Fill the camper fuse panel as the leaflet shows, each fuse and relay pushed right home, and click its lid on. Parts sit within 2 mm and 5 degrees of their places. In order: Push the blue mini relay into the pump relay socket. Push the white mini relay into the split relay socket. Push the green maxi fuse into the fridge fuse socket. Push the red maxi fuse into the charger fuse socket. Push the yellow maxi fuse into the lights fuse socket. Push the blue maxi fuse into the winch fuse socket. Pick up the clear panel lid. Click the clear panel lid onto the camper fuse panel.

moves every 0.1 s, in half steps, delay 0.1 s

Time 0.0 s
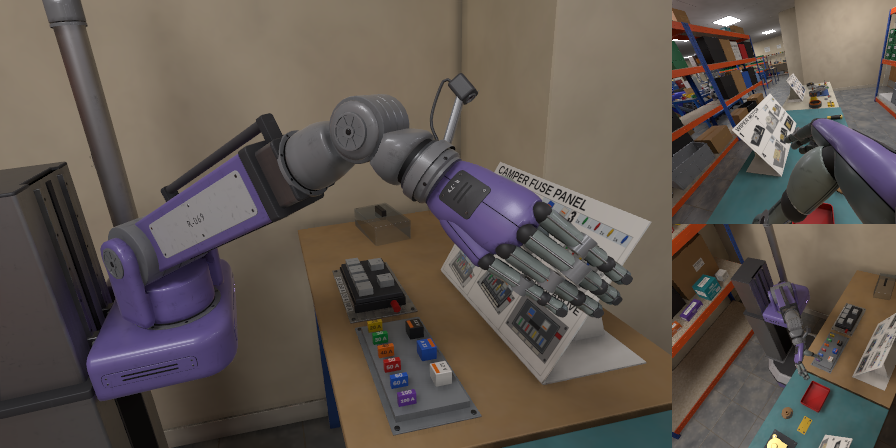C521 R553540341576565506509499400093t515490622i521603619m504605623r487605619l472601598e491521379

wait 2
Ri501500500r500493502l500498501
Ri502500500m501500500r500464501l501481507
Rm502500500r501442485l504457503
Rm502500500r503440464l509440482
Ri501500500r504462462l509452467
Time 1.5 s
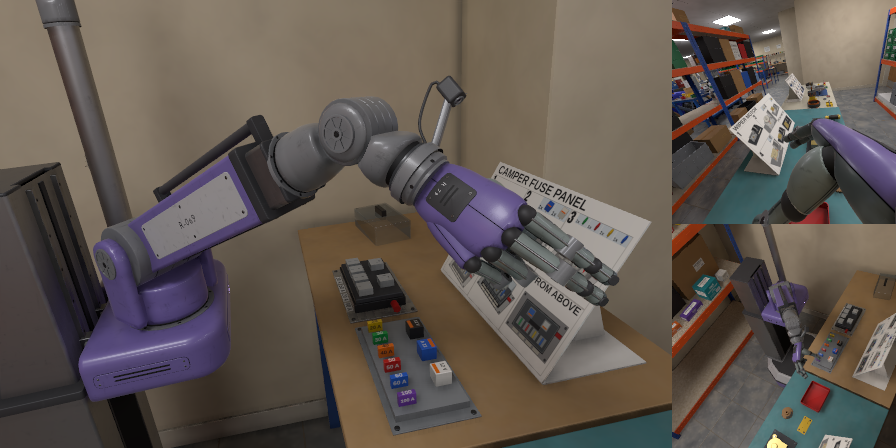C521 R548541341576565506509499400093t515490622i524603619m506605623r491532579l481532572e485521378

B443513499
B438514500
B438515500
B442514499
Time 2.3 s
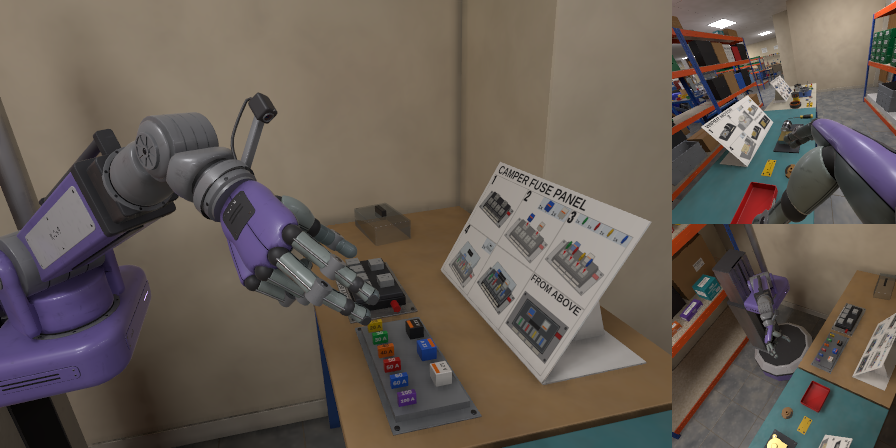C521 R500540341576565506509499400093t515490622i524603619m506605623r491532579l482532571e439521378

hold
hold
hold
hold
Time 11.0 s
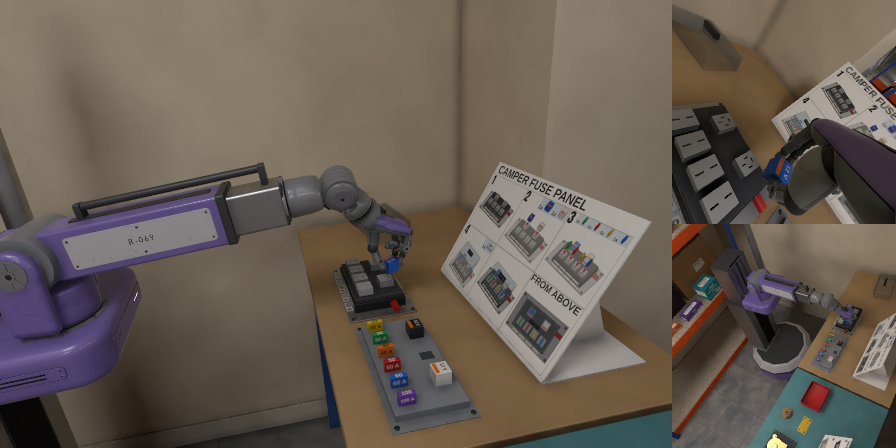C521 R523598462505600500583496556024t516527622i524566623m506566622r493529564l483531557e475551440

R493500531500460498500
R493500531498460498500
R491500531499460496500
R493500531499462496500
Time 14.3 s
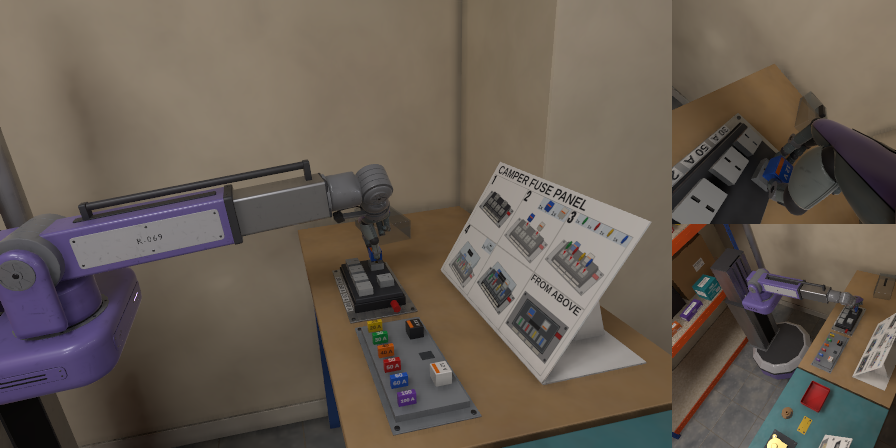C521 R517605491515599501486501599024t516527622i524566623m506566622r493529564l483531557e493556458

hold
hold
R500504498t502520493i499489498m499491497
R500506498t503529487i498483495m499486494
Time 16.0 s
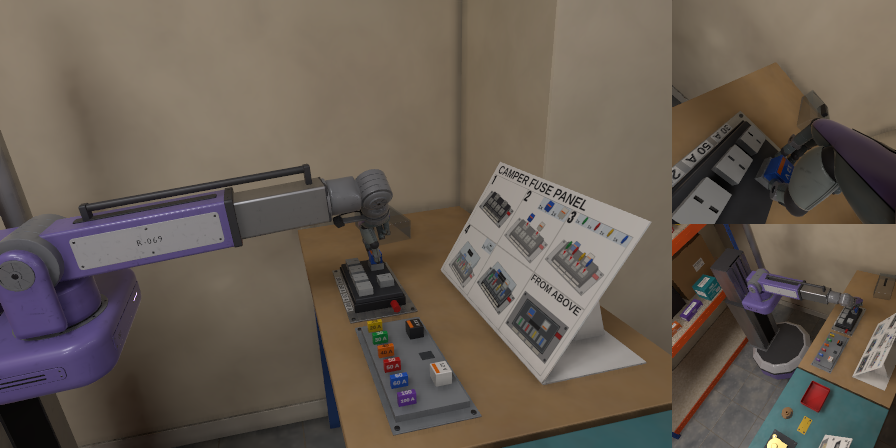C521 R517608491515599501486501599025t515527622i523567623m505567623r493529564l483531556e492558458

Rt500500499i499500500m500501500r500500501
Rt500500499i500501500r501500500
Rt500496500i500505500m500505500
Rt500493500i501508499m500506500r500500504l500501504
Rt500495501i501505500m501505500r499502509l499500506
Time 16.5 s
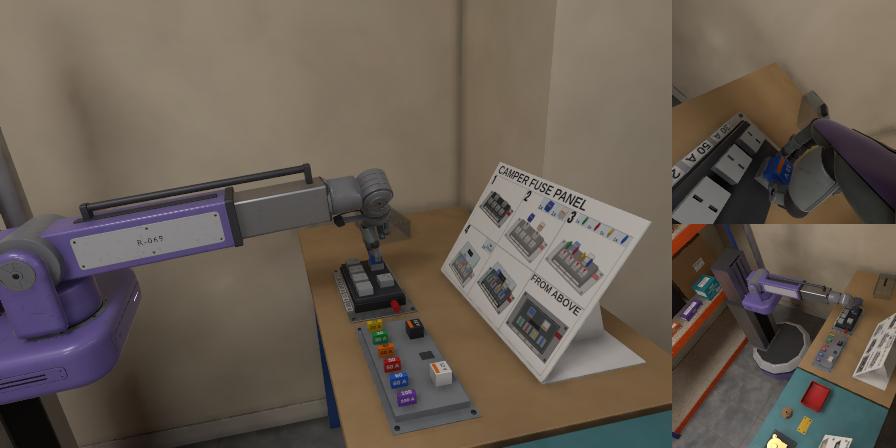C521 R517608491515599501486501599029t515525621i523569623m505569623r493529565l483531557e493558458

Rt500498501m501502500l499501510
R498490498r499502508l500501509
R498476498l500501507
R499460496
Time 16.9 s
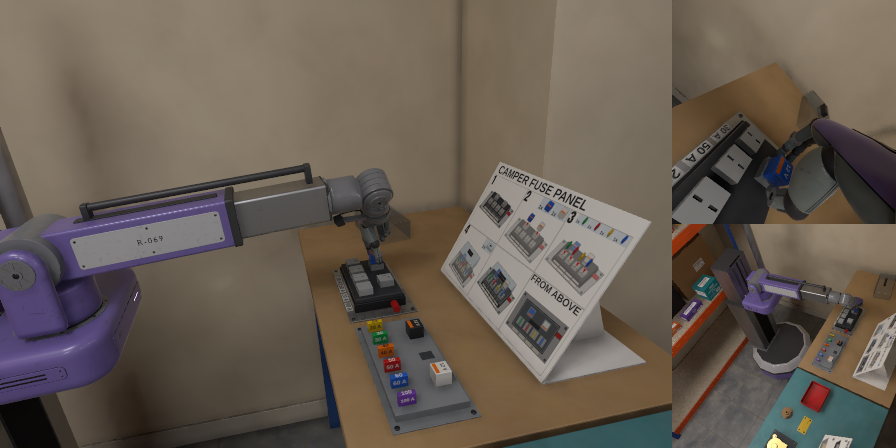C521 R517607491515599501486501599039t515521622i524574623m506574623r492531575l482532567e492557458

R500448490
R505440470
R509432445500500498500
R511442419501500494500
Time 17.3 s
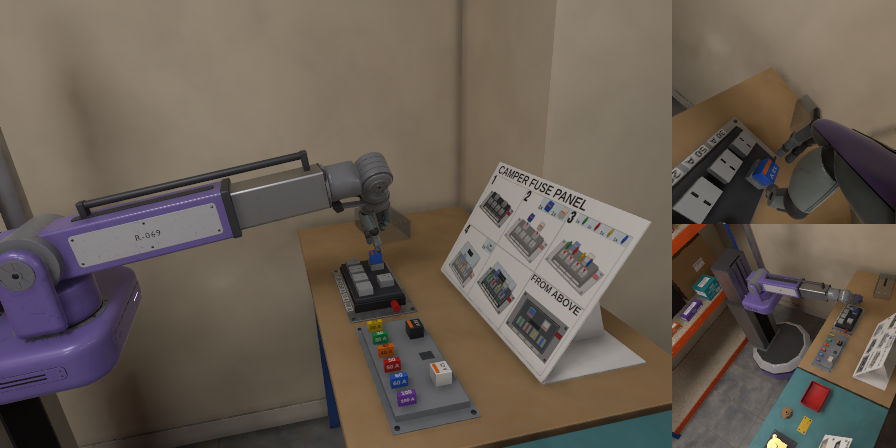C521 R518597488515599501486501599038t515521622i524574623m506574623r492531578l482532570e493549456

R514458401501500492500
R515480393501498492500
R516492389501498492500
R516500391502500490500
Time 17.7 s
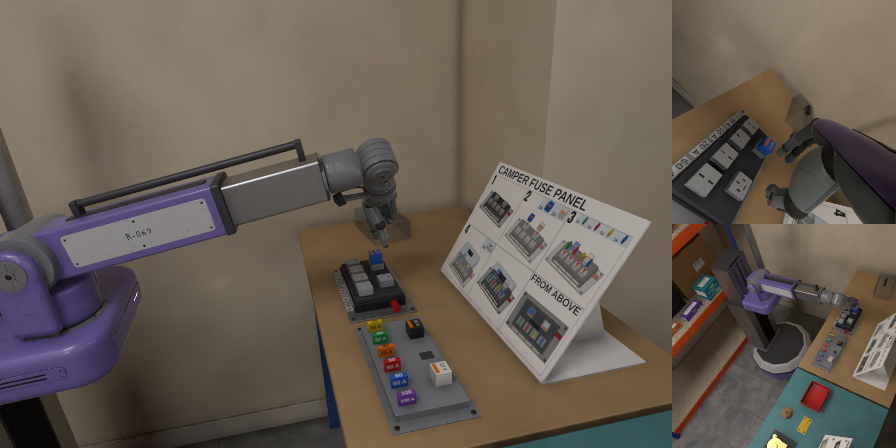C521 R521588470520598502486501599038t515521622i524574623m506574623r492531578l482532570e493542440

R516506391502500490500
R516512391499500492500
R516518391499500492500
R516520391502500490500
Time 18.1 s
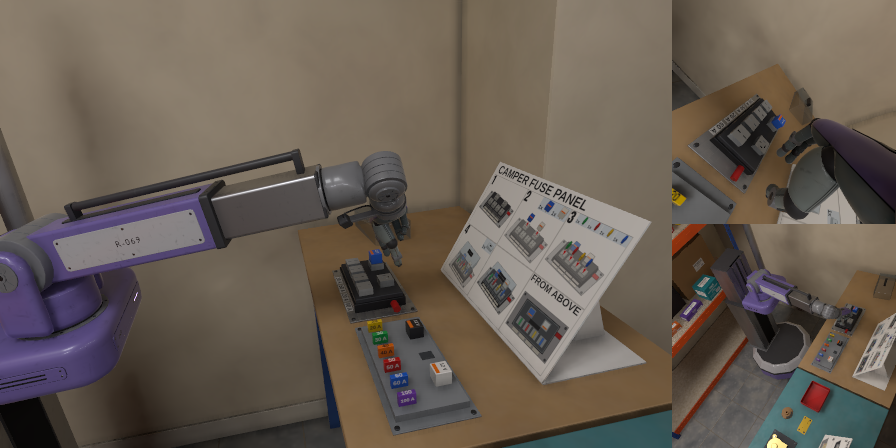C521 R524589447526596504486500599038t515521622i524574623m506574623r492531578l482532570e494544420

R515522393502500490500
R515524395500500490500
R515528395500500490500
R515530395499500492500
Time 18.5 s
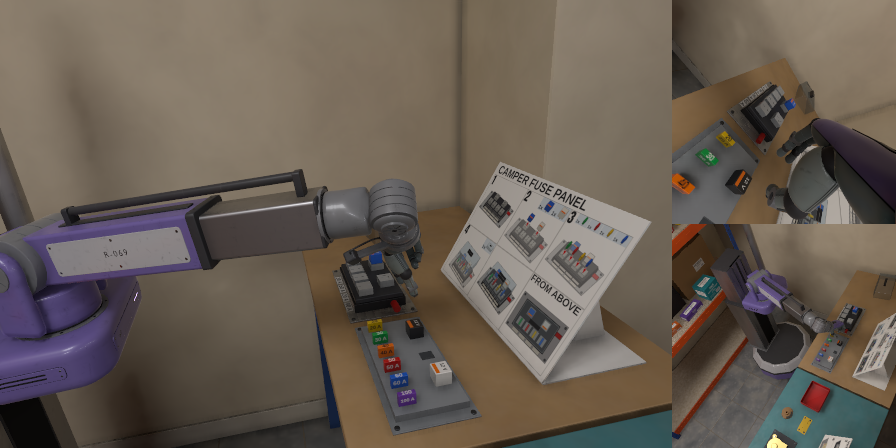C521 R528594425533594505485499599038t515521622i524574623m506574623r492531578l482532570e494548401

R515532395499500492500
R514532403499500492500
R512532415501502494500
R509530435501502496500
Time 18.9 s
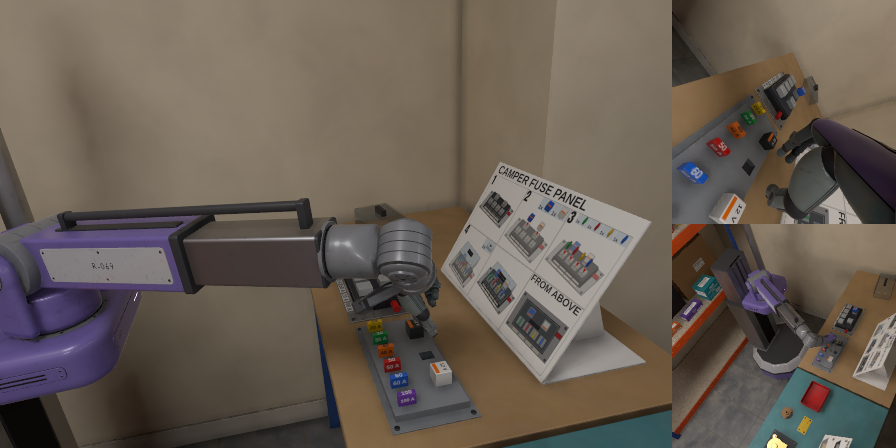C521 R531601404539592506485500599038t515521622i524574623m506574623r492531578l482532570e496555382

R506524452
R502516474
R502506490498500500500
R500500498
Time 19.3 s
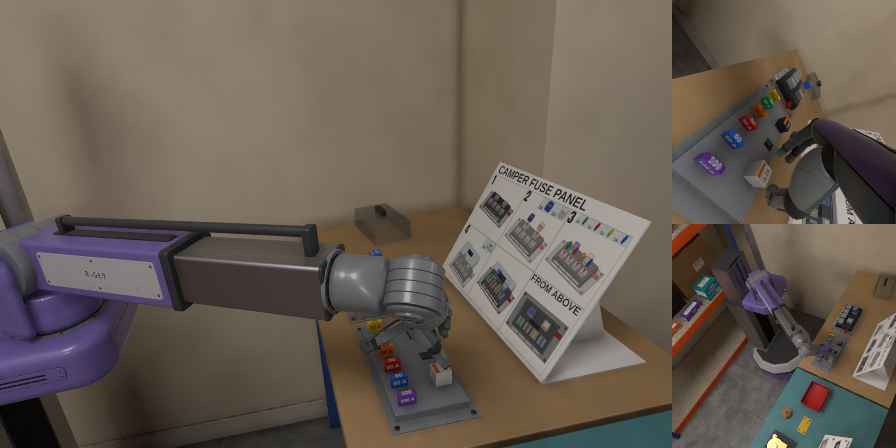C521 R533607393540591506486499599038t515521622i524574623m506574623r492531578l482532570e497560373

hold
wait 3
R498498502
hold
R498498502
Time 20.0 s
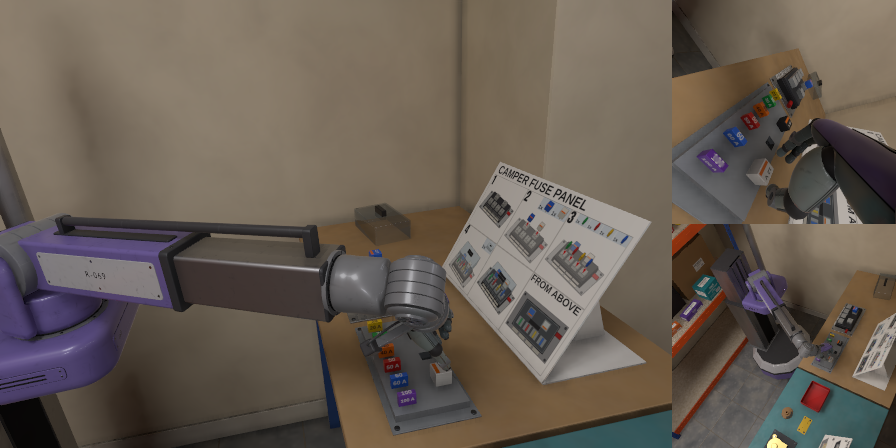C521 R533607393540591506486500599038t515521622i524574623m506574623r492531578l482532570e497560373

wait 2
R500502500
R502516500
R506532503
R506538503
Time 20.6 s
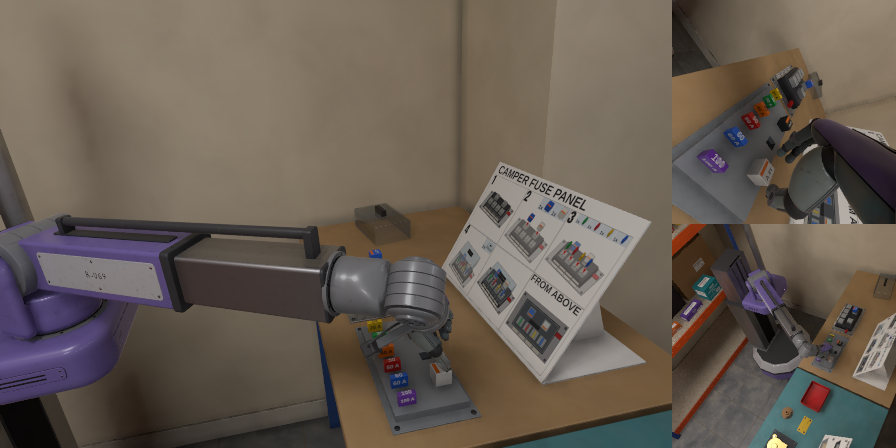C521 R534609394540591506486500599038t515521622i524574623m506574623r492531578l482532570e498563373

R502536500t500502500i500496500m500499500
R498526500t500505500i500493500m500495500
R498516500i500493500
Rt500505500i500493500m500495500
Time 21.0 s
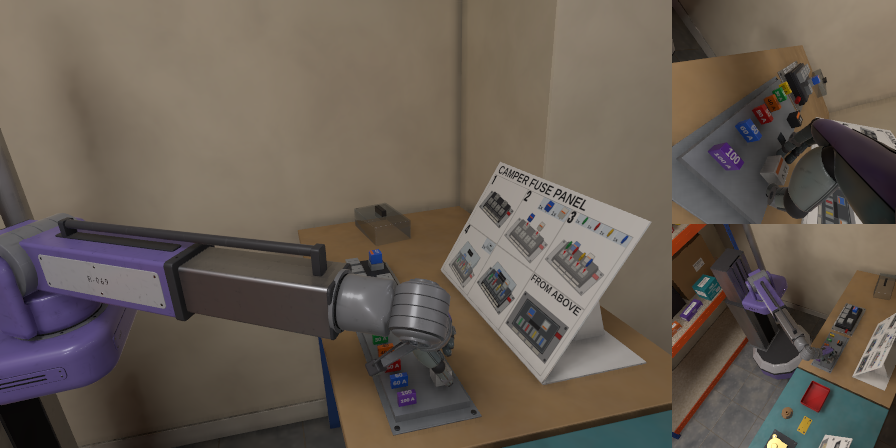C521 R534615394540591506486500599034t515523622i524571623m506573623r492531578l482532570e498567373

Rt500504500i500493499m500495500
Rt500504500i500498500
Rt500499500
Rt501506498i499495499
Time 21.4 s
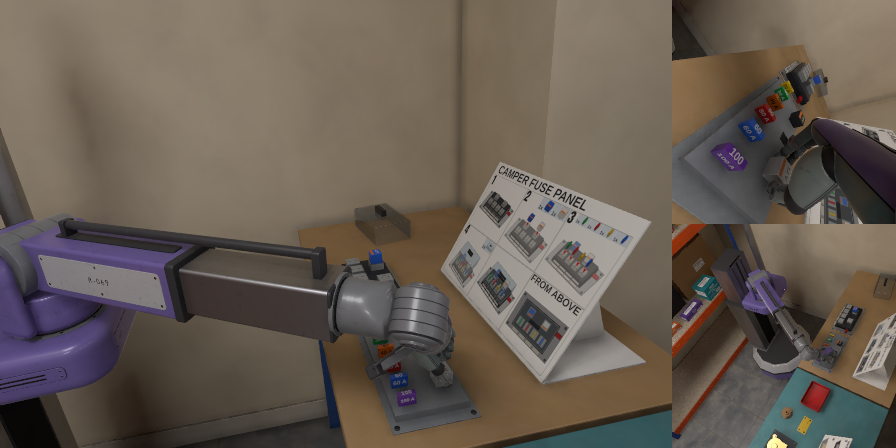C521 R534616394541591506486500599026t515526622i524566623m506567623r492531578l482532570e498568373

Rt501511496i499492498m500496498r500499496l501500497
Rt502515495i499490498m500494497l501499496
Rt501514496r500499496l502499496
Rr500499496l502499496
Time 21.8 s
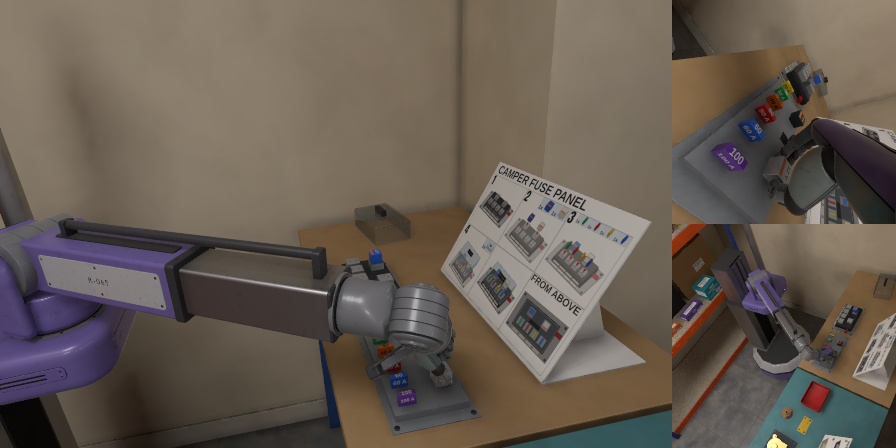C521 R534616394540591506486500599024t515528622i524566623m506567623r492530575l482532567e498568373

R498496500r500499496l501500496
R498490500r500499496l501499496
R498482500r500499496l501499496
R498474500r500499496
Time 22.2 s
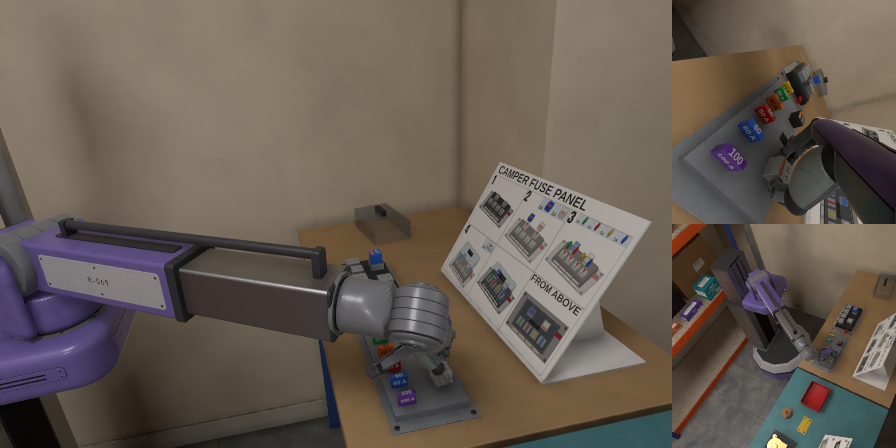C521 R534616394540591506486500599024t515527622i524565623m506567622r492529571l484531562e498568373

R498468512r500499496l500500498
R494464536t502513496r500499496
R487464565
R482470588r500500497l500501499
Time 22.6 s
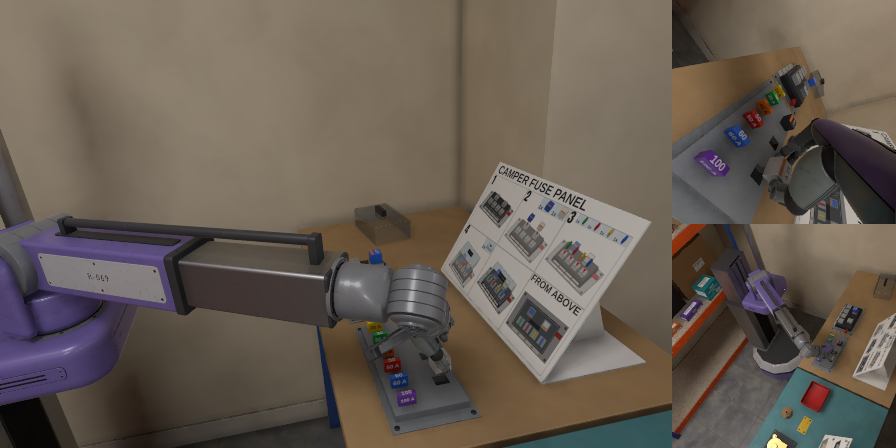C521 R534610397540591506486500599024t514527622i524565623m506567622r492528567l484530558e497562376

R479474602
R478478608502502500500
R480482612
R480484610r500501498
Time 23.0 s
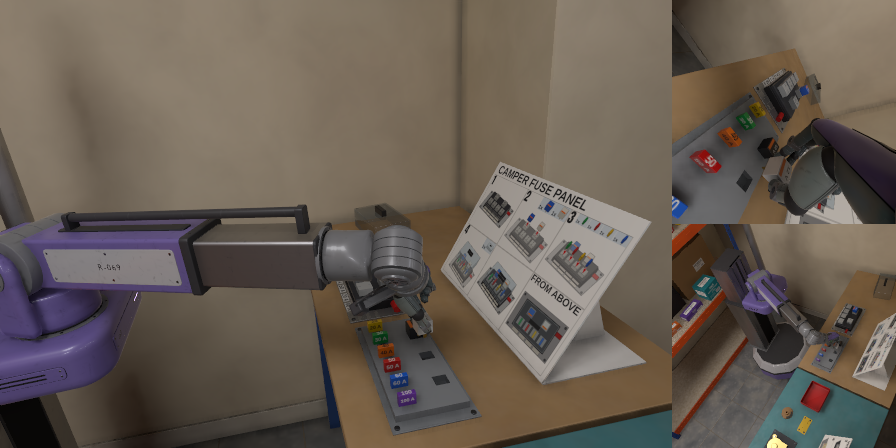C521 R530605417540591505486500599024t515527622i524565623m506566622r492528565l483531557e493558393

R480486610500502500500
R478488610
R478490610
R478490608
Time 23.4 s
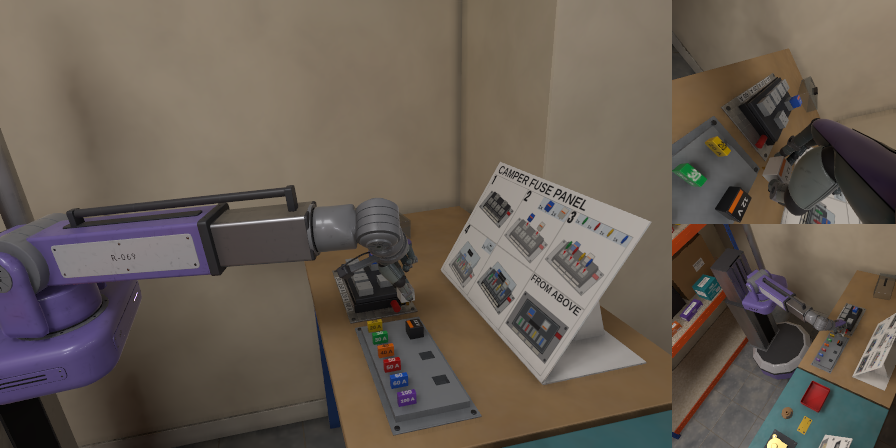C521 R527602440540592504488501599024t515527622i524565623m506566622r492529564l483531557e488556414

R479494606502502498500
R481498594
R483502576
R489506555502500500500
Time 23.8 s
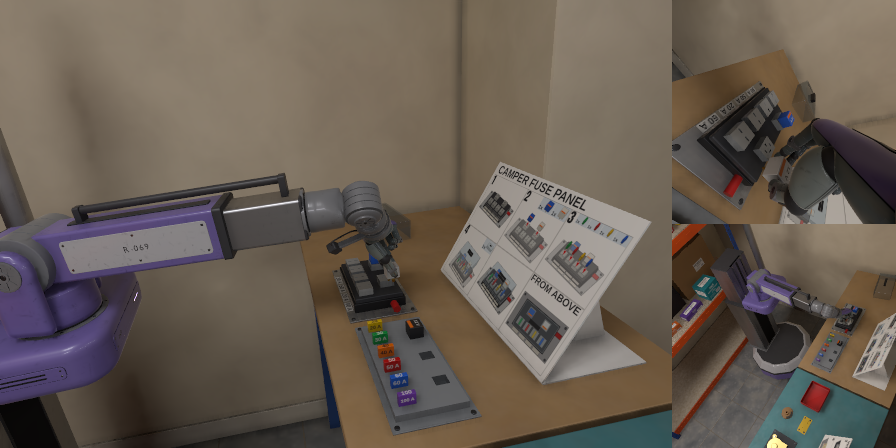C521 R523601462541591504489500599024t515527622i524565623m506566622r492529564l483531557e484555432

R493508533
hold
R498498502
hold
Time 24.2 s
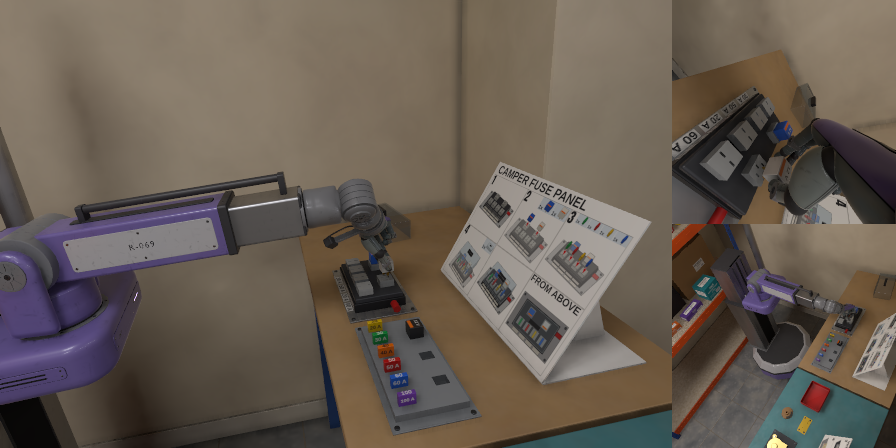C521 R521603470540591504489500599024t515527622i524565623m506566622r492529564l483531557e482557438

hold
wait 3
R499500496
hold
hold
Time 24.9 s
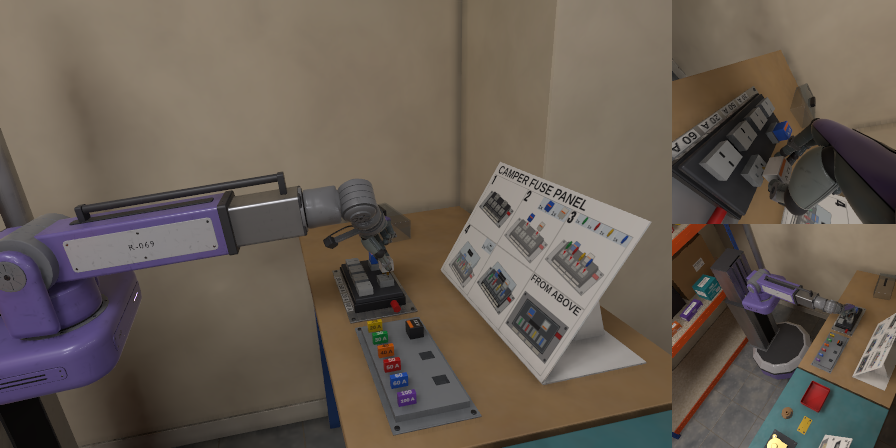C521 R521603470540591505489500599024t515527622i524565623m506566622r492529564l483531557e482557438

hold
R496500499499502504500
R494502501501504506500
R494504501501504504500
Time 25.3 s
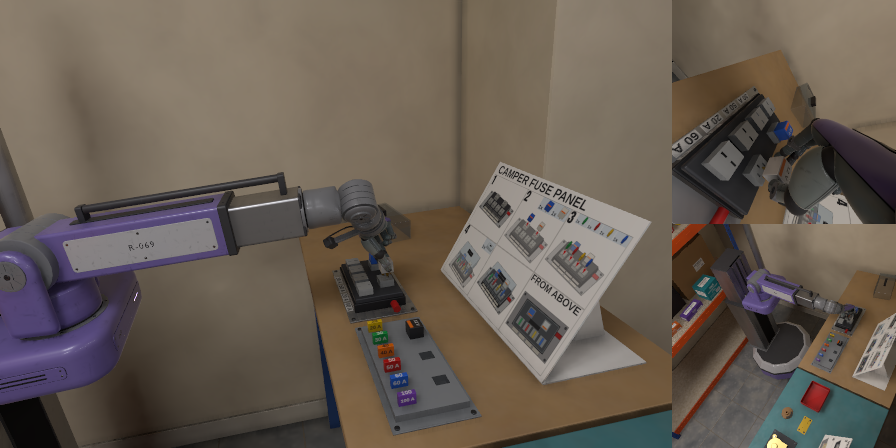C521 R521603470539592504490500599024t515527622i524565623m506566622r492529564l483531557e482557438

R496504499
R498506498
R500508498
R500508500
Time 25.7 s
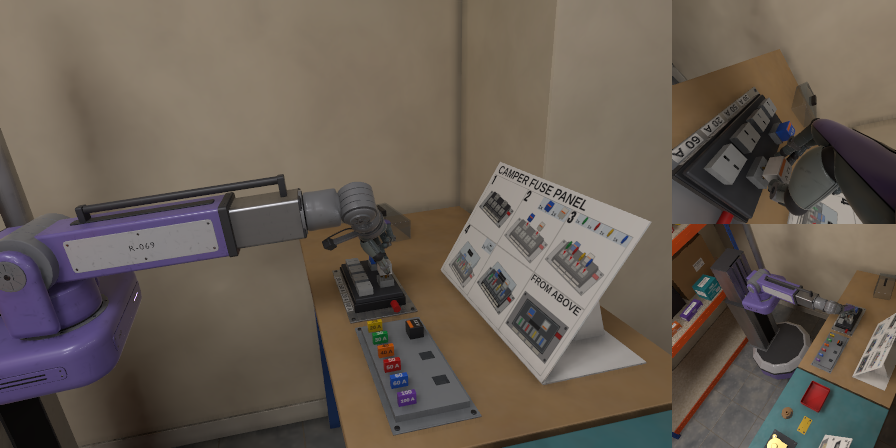C521 R520605470538592504491499600024t515527622i524565623m506566622r492529564l483531557e482558438

R498506500
hold
Rt503514496m500495499r499500498
R500502498
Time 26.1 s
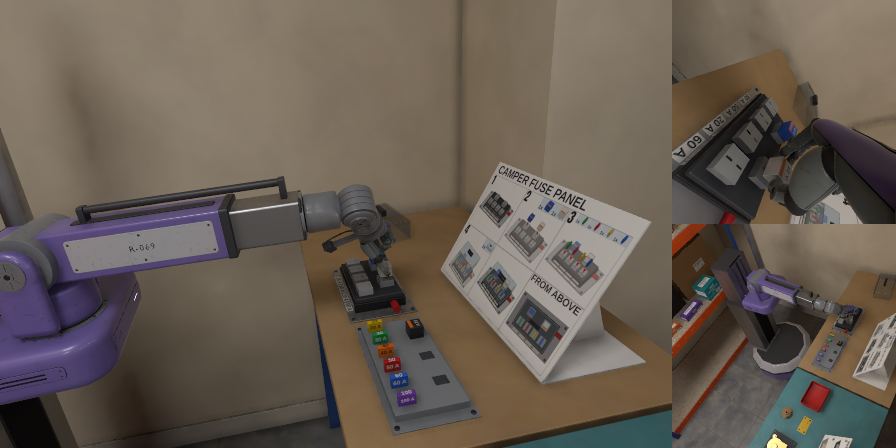C521 R520605470538592504491499600024t514527622i524565623m506566622r492529564l483531557e482559438

hold
hold
R500504500t505522493i498486497m499491497r500501499l501500502
R500508500t506531487i497481495m499486495
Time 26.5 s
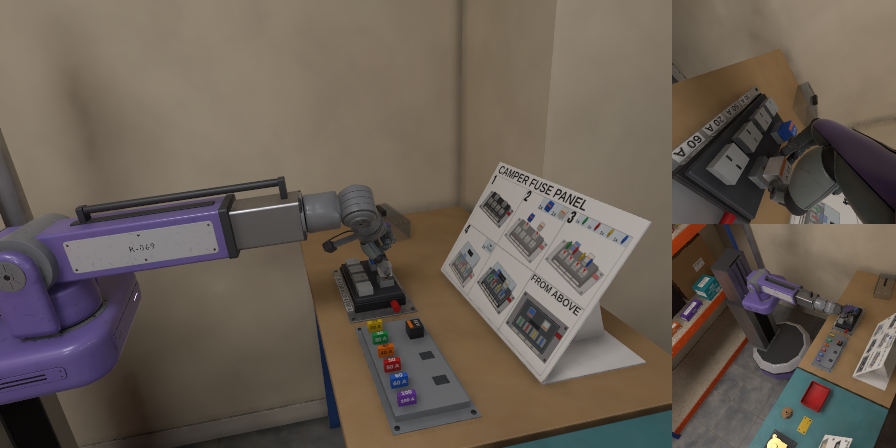C521 R520606470538592504491499600023t514527622i524565623m506566623r492529564l483531557e482559438

R500512498t506532486i497481494m499486494l501500501
R500516498t506533485i497481494m500486494
R500518498
R500522498
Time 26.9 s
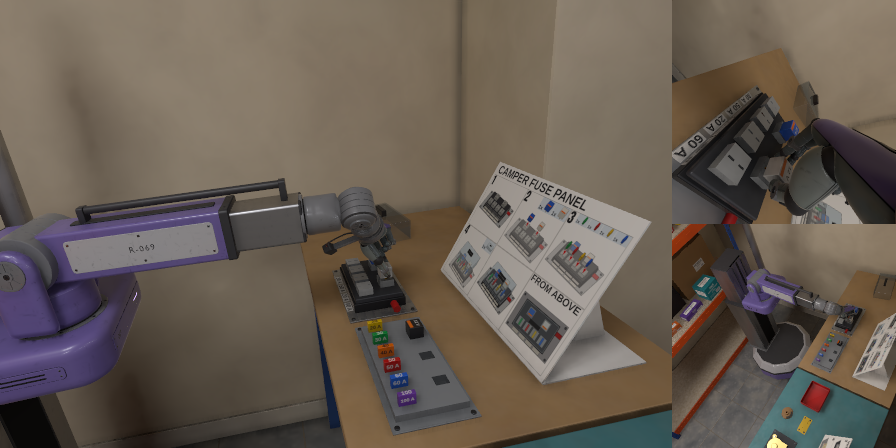C521 R520607470538592505491499600022t514528621i524564623m506566622r492529565l483531557e482560438

R500524498
R500522498
Rt506533486m499485494r500500498
hold
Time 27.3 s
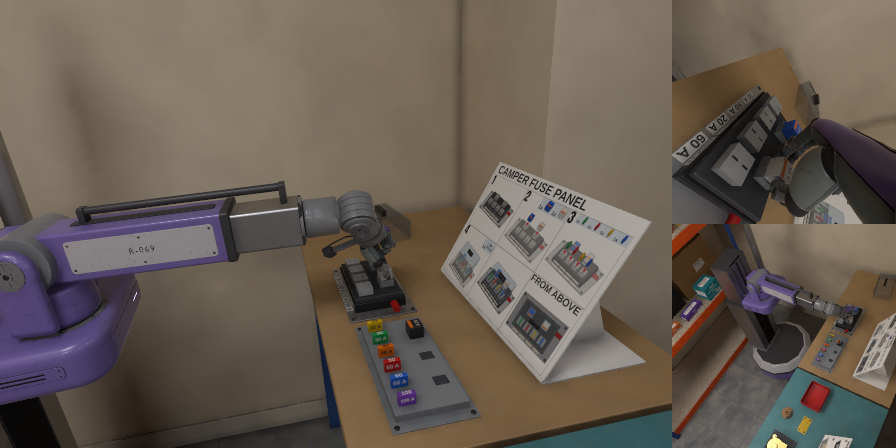C521 R520608470539592505491498600022t512528621i524564623m506565622r492529565l483531557e482561438

R502518498
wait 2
R502512498t503517495i499491498m500492497r500500499
R502504498t500501500i500501500m501500500r500500501l500500501
R502500498t500499500m500501500r499500500l499500500
R502496498r500500499l501500500
Rt500500499i500500499m499500500r500500499l501500500
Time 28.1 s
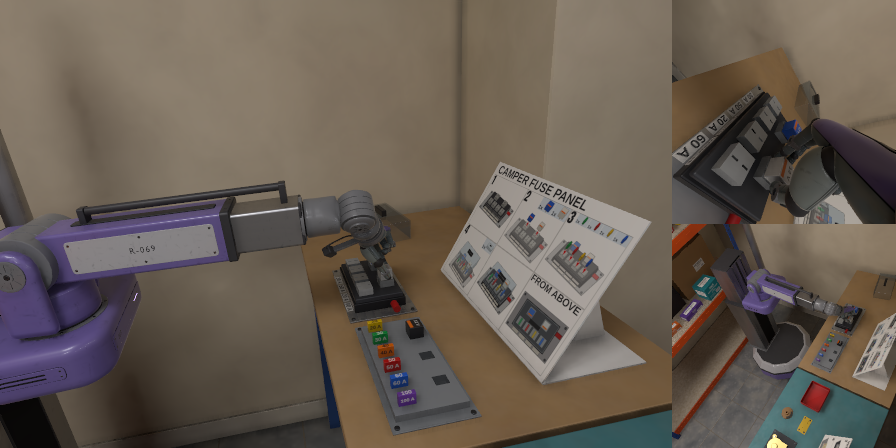C521 R520608470538592504491499600025t512526622i524565623m506567622r492529565l483531557e482561438

Rt500499500i500501500m500501500l501500500
Rt500496500i500505500m500505500r500500501l500500501
Rt501494500i499509500m500508500r500500505l499501505
Rt502496500i500507500m500506500r499501509l500500505
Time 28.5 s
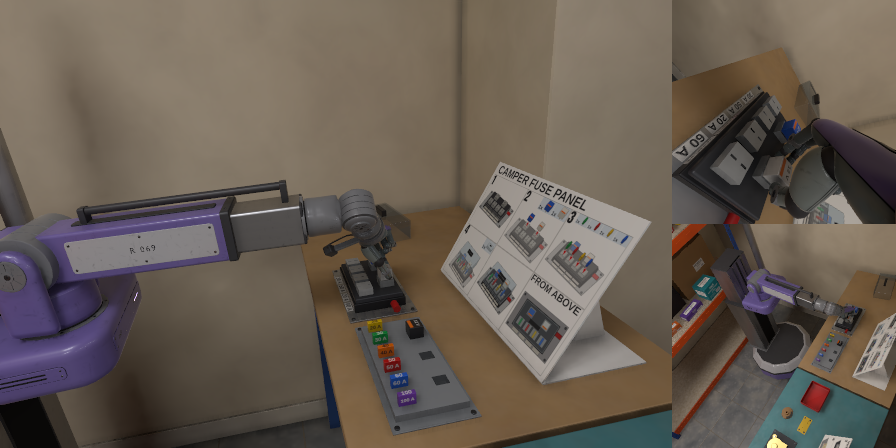C521 R520608470538592504491499600029t512524621i524568623m506569623r493529565l483531557e482561438

Rm500502500r499501508l500501509
R498488500r499502507l500501507
R498474498t501502501i500499500r499502505l499501508
R499458496t501505501i500495500m500497500
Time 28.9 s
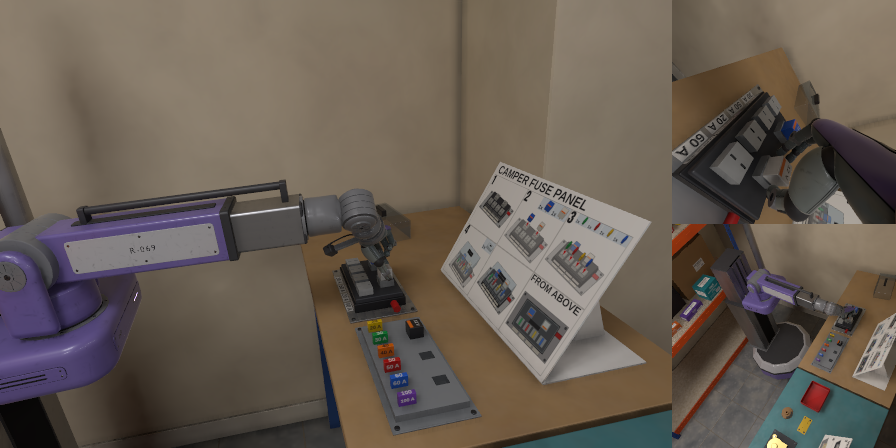C521 R520607470538592504491499600039t514520621i524574623m506574623r492530575l482532566e482560438

R498450489t501508500m500493500
R493444468t501505500i500495500m501490500
R489444443500498500500t500504500i500495500m501496500
R485460420t500504500i500495500m500496500
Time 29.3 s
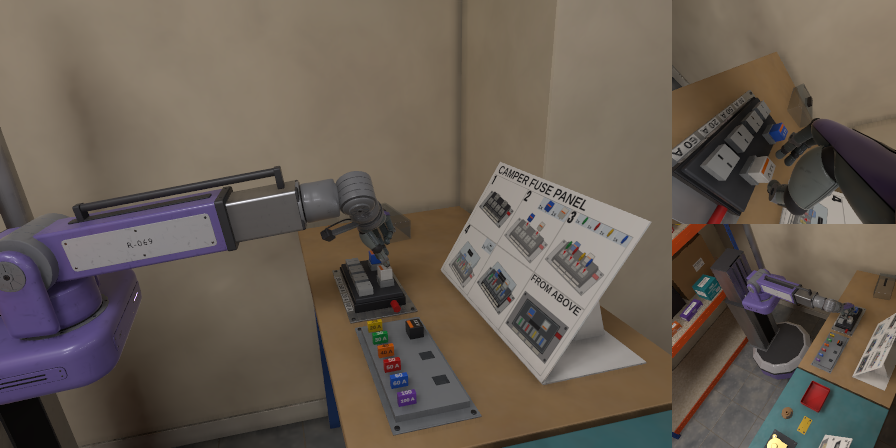C521 R520597467538592504491499600027t515527622i524569623m506568623r491532578l481532570e482552436

R483484404500496500500t500501500i500498500m499500500
R482508398498496502500t501510497i499495499m499494499r500499498l501500499
R482522398498496502500t500502500i500499500m500499500r500499500l501501501
R482532402t500506498i500496499m500497499r500499499l501500500
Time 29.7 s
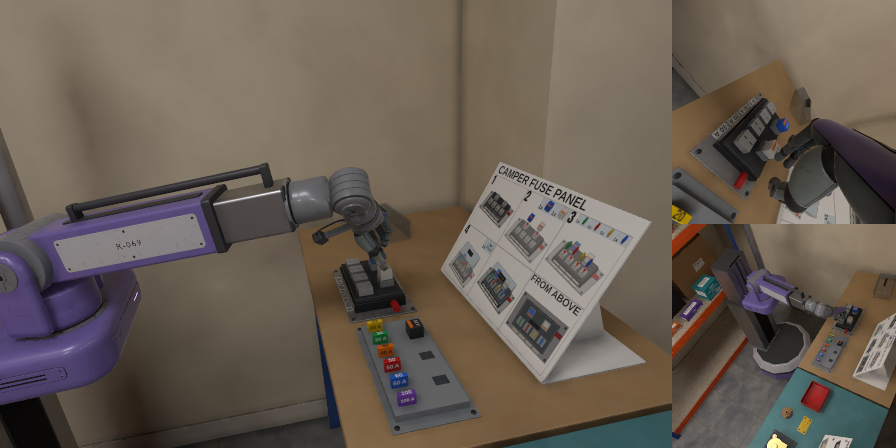C521 R517593449538592505489499599019t515531621i524564623m506564622r491532578l481532570e479548421

R481538406500496500500t499497501i500501500m501502500r500500501l500501501
R483538416m500501501
R488538427498498502500m500502501
R490534448r500500499
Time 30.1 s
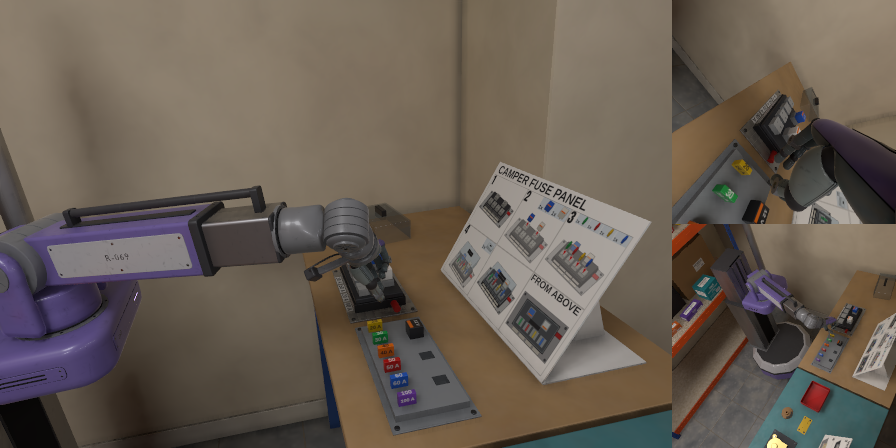C521 R513601428538592506486499599017t515532621i523564623m506564623r491531579l482533570e476556402

R494530465
R495518481
hold
hold
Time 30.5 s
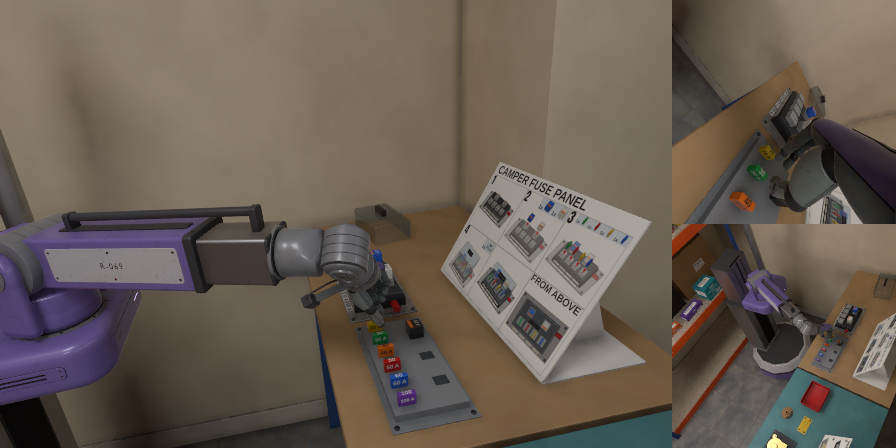C521 R512606422537593506486499599018t515531622i523564623m506564623r491531578l481533570e476559398

hold
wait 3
R500500502
hold
hold
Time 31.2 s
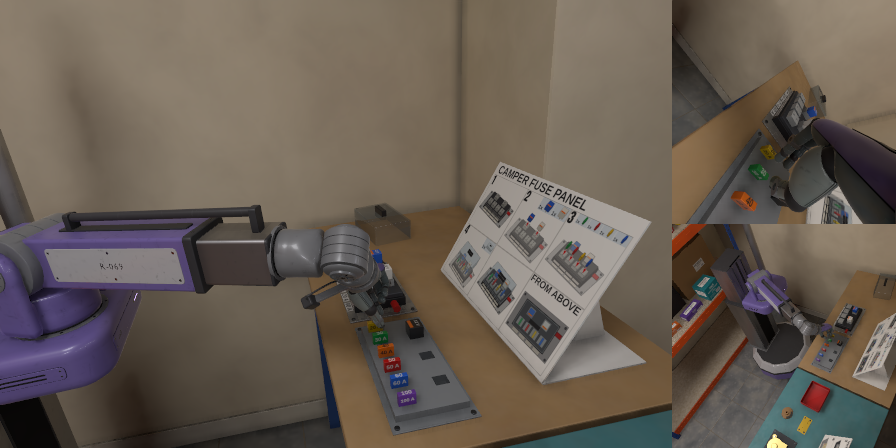C521 R512607422537593505486500599018t515531622i523564623m506564623r491531578l481533570e476559399

hold
R500516498500498500500
R500534498
R502540498
R500534498t500501500m500498500
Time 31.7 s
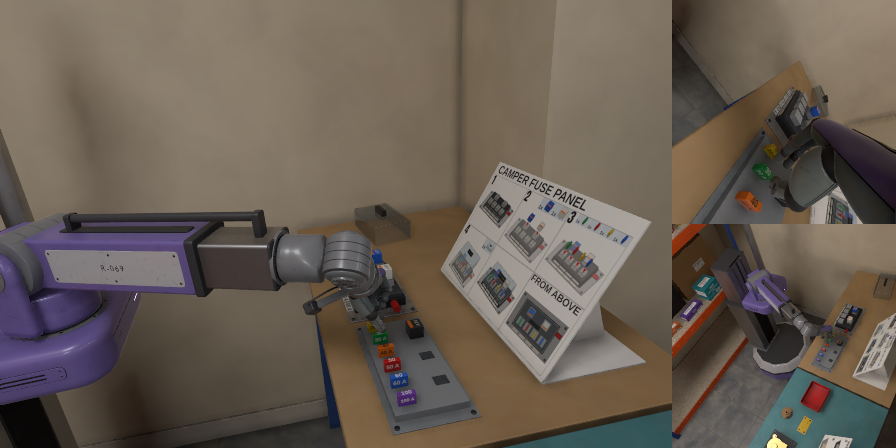C521 R512610422537593506485500599018t515531622i523564623m506564623r491531578l481533570e477562398

R498526500t500505500i500497500m500495500
R498516500
R500508500t500504500i500497500m500495500
Rt500503500i500496499m500495500
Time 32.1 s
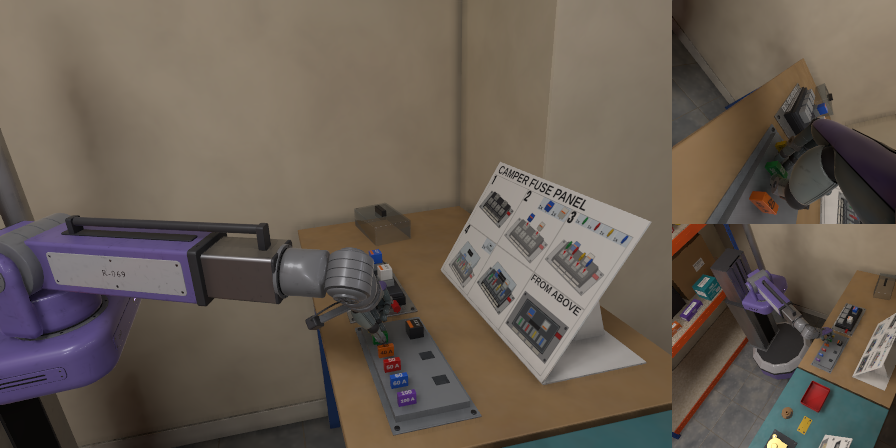C521 R512616422537593506485500599011t515535622i523562623m506560623r491531578l481533570e477567398

Rt500503500i500496499m500495500
R498498500t500499500m501500500
Rt500502499i500504501m500498499
Rt501508497i500502500m500496498r500500498l501499499
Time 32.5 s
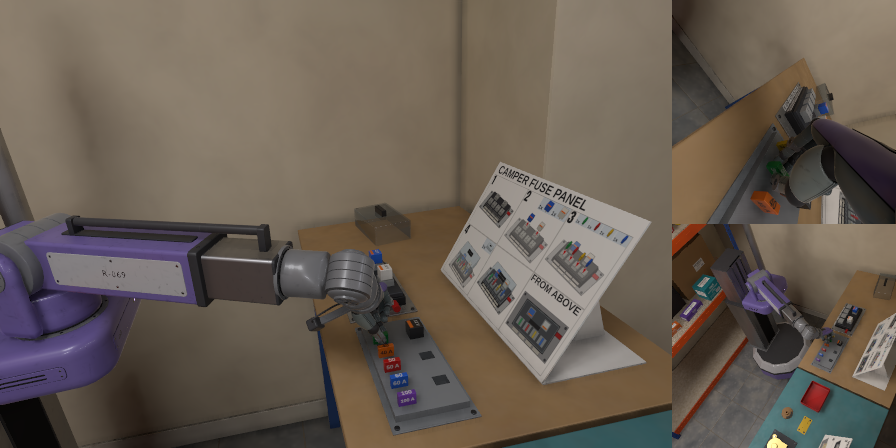C521 R512616422537593506485500599007t515536622i524559622m506557624r491531578l481533570e477568398

Rt502513495i499498499m499493497r500499496l501499496
Rt502513495i499495499m499492496l502499496
Rt501511496r500499496l502500496
R498496500r500499496l502500496
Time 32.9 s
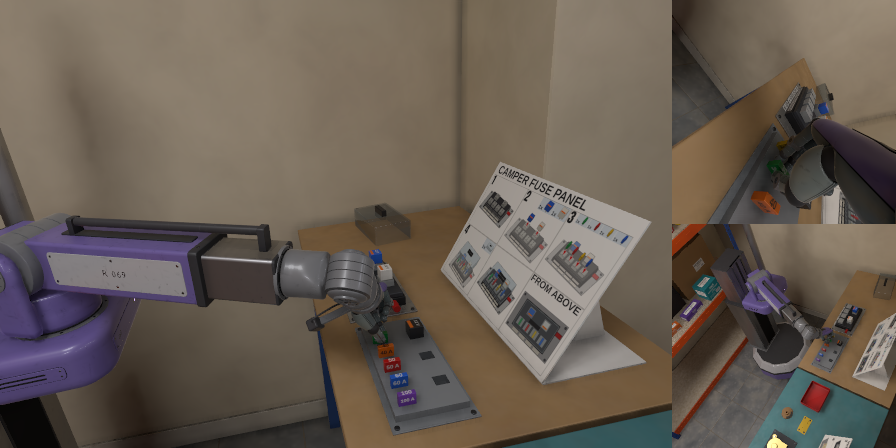C521 R512617422537593506485500599005t515538621i523560622m506557623r491531575l482532567e477568398

R498490500r500499496l501499496
R498482500r500499496l501499496
R500474498r500499496l500499496
R499464506r500499496
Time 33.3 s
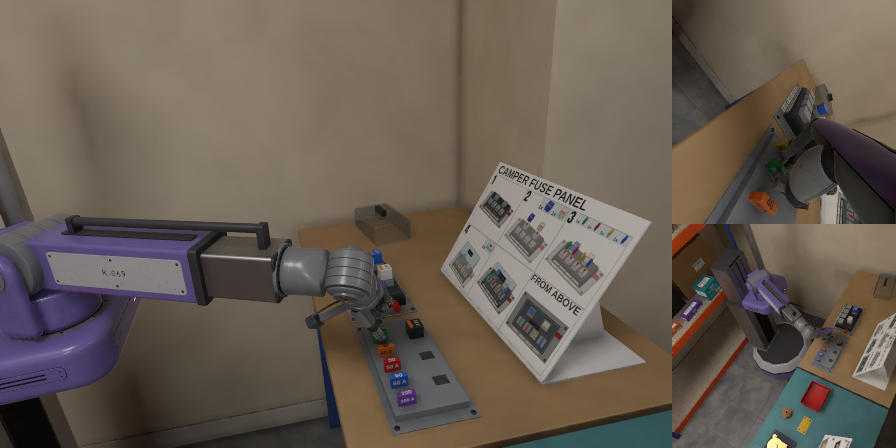C521 R512615422537593506485500599005t515538621i523559622m506557623r491529572l484531561e477566399

R497450520r500499496l500500498
R493446545500498498500r500500496l500501498
R490448573500496498500
R487460593500496500500r500500496
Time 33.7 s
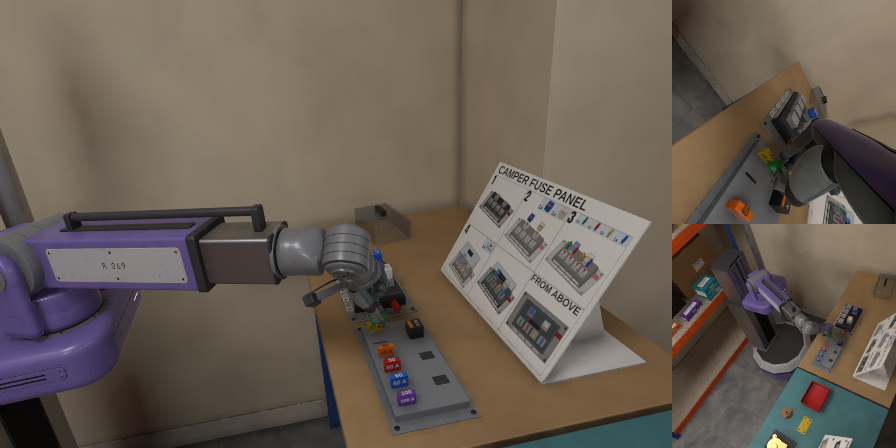C521 R512606426537593506485500599005t515538621i523559622m506557623r491528567l483531558e476559402

R485470605500496500500
R484480609502494500500
R486486609502494500500
R486492609502494500500
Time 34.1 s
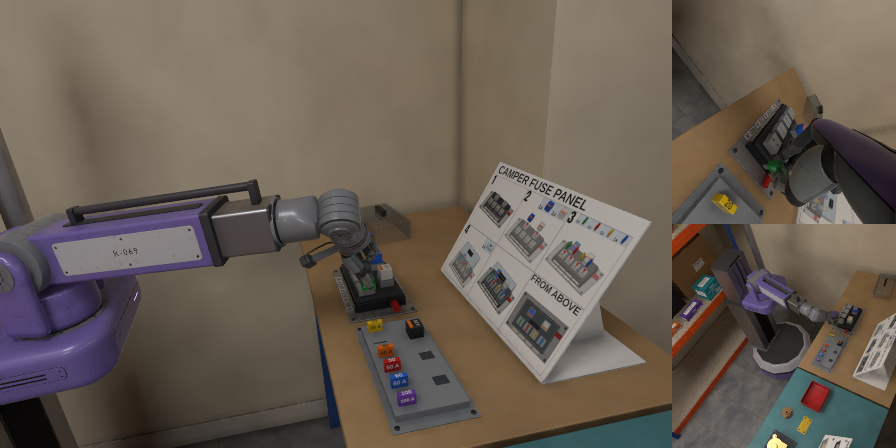C521 R509599447537593506482501598005t515538621i523559622m506557623r492528565l483531556e474553419

R484496611502494500500
R484500609502494500500
R484504609502494500500
R485508605502494498500
